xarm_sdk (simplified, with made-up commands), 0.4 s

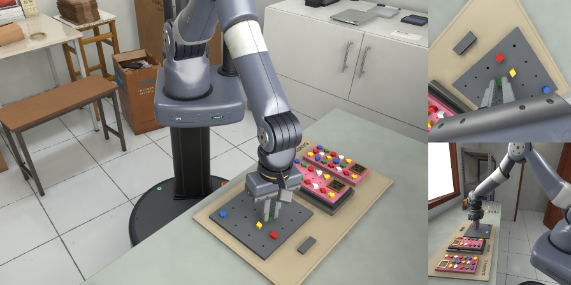R 560 173 854, 0 0 -100, 30 -96 0, 14. Base. Camera 1116 5 1470, -80 6 -59, 8 100 -1
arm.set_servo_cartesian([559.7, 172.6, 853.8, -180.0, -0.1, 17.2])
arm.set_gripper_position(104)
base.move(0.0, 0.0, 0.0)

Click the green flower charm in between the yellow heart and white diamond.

arm.set_servo_cartesian([549.6, 189.7, 885.0, -180.0, 0.1, 20.2])
arm.set_gripper_position(65)
